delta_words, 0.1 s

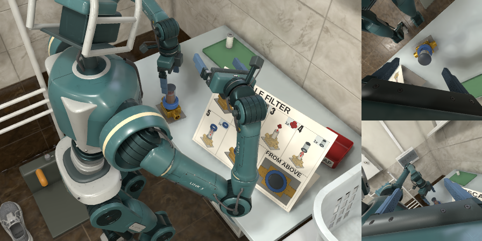R 100 686 794, -30 12 95, 91 33 25, 110. L -32 957 1008, 3 100 -6, 32 4 95, 110. Base. Camera 1134, 0 76 65, 100 0 0

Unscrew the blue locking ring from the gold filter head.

R right 0 L left 1 down 6 away 10 tipaway 2 cw 3 tipleft 1 B500500500
